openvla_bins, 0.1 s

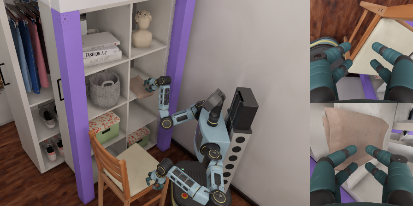R -58 -127 2036, -58 13 80, -37 -92 -12, 13, tips 19 -15 131, 19 15 130, -19 15 131, -19 -15 130. L -5 473 1576, -27 63 73, -88 -46 7, 35, tips 18 26 131, 19 -25 131, -19 -25 131, -19 25 131. Camera 1955, 9 -79 -61

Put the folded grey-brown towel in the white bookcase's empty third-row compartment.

118 122 137 123 130 125 7 128 133 126 128 120 125 128 120 125 128 135 125 128 128 128 128 128 128 80 128 128 128 128 128 128 128 128 128 128 128 128
